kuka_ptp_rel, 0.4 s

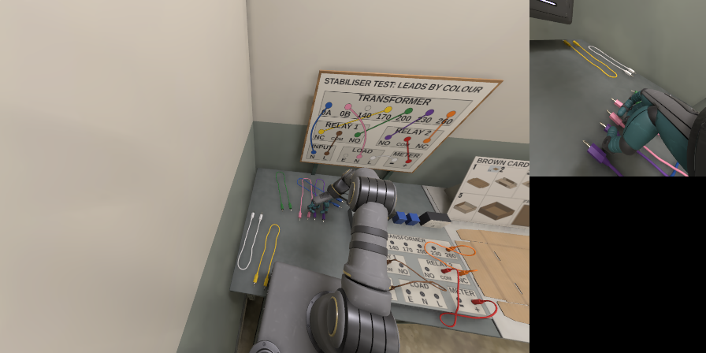R joints 1 63 -7 74 -142 -77 62, 452 48 36, -34 -5 -94, -16 99 0, 13, tips 14 21 90, 14 58 92, 5 36 62. Torso joints 598. Base. Camera 14 179 765, 62 17 -77, 26 -97 0

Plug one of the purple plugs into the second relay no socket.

PTP_REL {A1 0.71, A2 -0.67, A3 0.09, A4 8.00, A5 2.55, A6 6.06, A7 -3.85}
GRIP(13.4)
